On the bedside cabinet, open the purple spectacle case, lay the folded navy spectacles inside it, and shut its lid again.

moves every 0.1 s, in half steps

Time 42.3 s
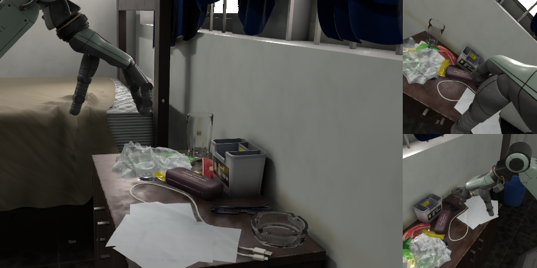C515 R455548487500600500595500531115t519487648i527625649m505626650r484626645e375543429

hold
R525502515498492494500t500503501i500496501m500496500r500496500
R566504539497478487500t500507501i500493501m500493500r500493500
R593506554496468483500t500510501i500491500m500490500r500490500
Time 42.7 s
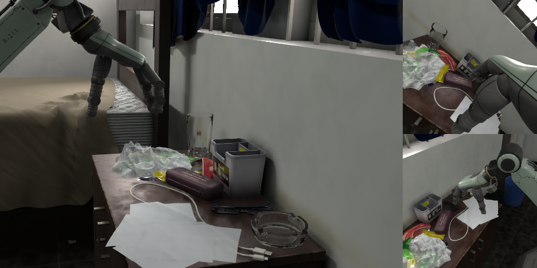C515 R464549493506600499591495541108t520493649i527619650m505620650r484620645e379543431

R599506559496466480500t500511500i500491500m500490500r500490500
R595510557497466477500t500510500i500491500m500489500r500490500
R590516553498466476500t500510500i500490500m500489500r500490500
R574526543499472480500t500510500i500489500m500489500r500489500
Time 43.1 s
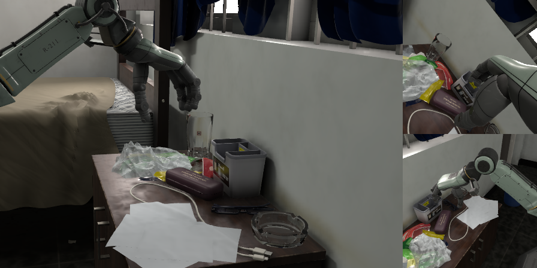C515 R485552505521598499576484563081t520506649i527606650m505606650r484607645e389540438

R552538530500484487500t500501500i500501500m500499500r500495500
R528554516501492494500t500511500i500496500m500497500r500495500
R509568505t500500499i500498500r500499500
R500556500t500503500m500495500r500497500
